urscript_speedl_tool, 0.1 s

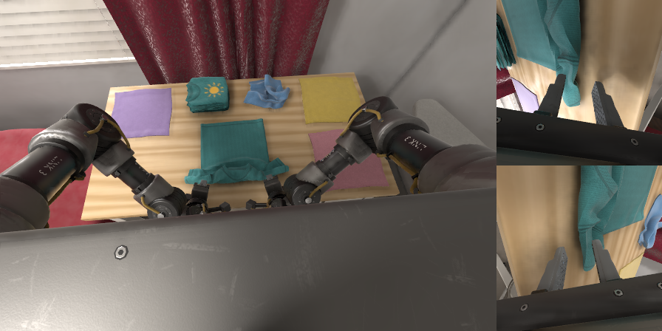R 82 727 254, -6 72 69, -34 -66 66, 35. L -159 727 232, -6 72 69, -22 67 -71, 37. Base. Camera 1617, 0 91 40, 100 0 0

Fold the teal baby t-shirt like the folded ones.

speedl(in_tool([-0.009, -0.025, -0.052, 0.00, 0.00, 0.00]), a=5) # right
rq_move(161) # right
speedl(in_tool([-0.002, 0.021, -0.061, 0.00, 0.00, 0.00]), a=5) # left
rq_move(161) # left
set_base([0.000, 0.000, 0.00])
